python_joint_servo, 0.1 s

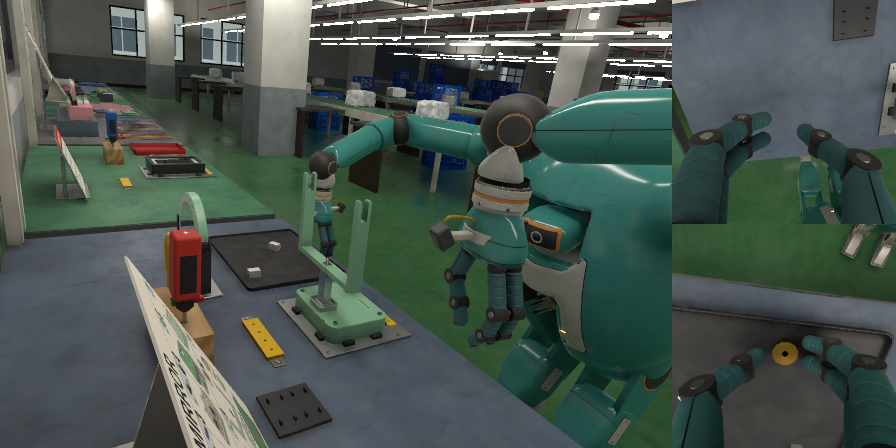R joints 76 85 -70 96 92 -73 -81, 481 -412 26, 0 0 -100, -34 94 0, 37, tips 0 -28 145, 12 27 147, -12 27 146. L joints 126 75 -101 97 -69 81 -46, 513 259 210, 1 0 -100, 0 -100 0, 26, tips 0 22 145, 12 -21 147, -12 -21 146. Torso joints 438. Base. Camera 863 650 483, -36 -88 -31, -93 35 9
right.servo_j([1.321, 1.490, -1.227, 1.674, 1.599, -1.267, -1.411])
right.gripper.move(0.037)
right.move_thumb(0.000, -0.028, 0.145)
right.move_index(0.012, 0.027, 0.147)
right.move_middle(-0.012, 0.027, 0.146)
left.servo_j([2.199, 1.303, -1.759, 1.694, -1.199, 1.421, -0.801])
left.gripper.move(0.026)
left.move_thumb(0.000, 0.022, 0.145)
left.move_index(0.012, -0.021, 0.147)
left.move_middle(-0.012, -0.021, 0.146)
torso.move(0.438)
base.move(0.000, 0.000, 0.000)

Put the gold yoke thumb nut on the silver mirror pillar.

right.servo_j([1.314, 1.487, -1.228, 1.674, 1.593, -1.259, -1.410])
right.gripper.move(0.038)
right.move_index(0.012, 0.026, 0.147)
right.move_middle(-0.012, 0.026, 0.147)
left.move_index(0.012, -0.021, 0.146)
left.move_middle(-0.012, -0.022, 0.146)
